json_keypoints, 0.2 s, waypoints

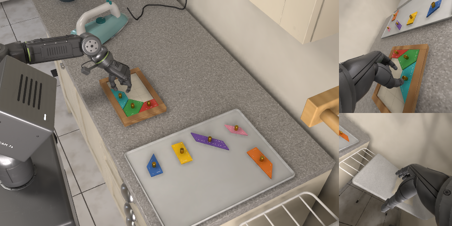R 460 -333 1185, 0 0 -100, 100 0 0, 81, tips 13 -10 103, 18 89 104, 3 90 105, -11 90 102, -24 88 86. L 375 499 976, 0 4 -100, -84 54 2, 17, tips 13 -19 105, 13 -60 105, 6 -37 61, -8 -33 54, -18 -33 49. Base. Camera 159 -494 1937, 25 63 -73, 93 -37 0
{"right": {"points": [460.2, -332.6, 1304.8, 409.7, -332.6, 1184.9, 510.3, -332.6, 1184.7], "thumb": [12.6, -10.4, 103.3], "index": [17.7, 89.0, 104.3], "middle": [3.3, 89.6, 105.3], "ring": [-10.5, 89.9, 102.2], "little": [-23.7, 87.8, 85.8]}, "left": {"points": [375.0, 494.3, 1095.9, 359.9, 509.0, 976.3, 391.0, 489.3, 975.7], "thumb": [12.5, -19.1, 104.7], "index": [12.6, -60.4, 105.1], "middle": [5.7, -36.7, 61.3], "ring": [-8.4, -33.3, 53.6], "little": [-17.8, -33.3, 48.8]}, "base": [0.0, 0.0, 0.000]}

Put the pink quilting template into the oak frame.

{"right": {"points": [460.6, -332.8, 1304.6, 410.1, -332.8, 1184.7, 510.7, -332.8, 1184.6]}, "left": {"points": [412.1, 463.6, 1102.2, 396.7, 476.8, 982.5, 427.1, 457.8, 981.9], "thumb": [12.5, -19.0, 104.9], "index": [12.6, -59.7, 105.1], "middle": [5.6, -36.8, 61.5], "ring": [-8.4, -33.2, 54.7], "little": [-17.4, -33.3, 48.9]}, "base": [0.0, -0.1, 0.000]}
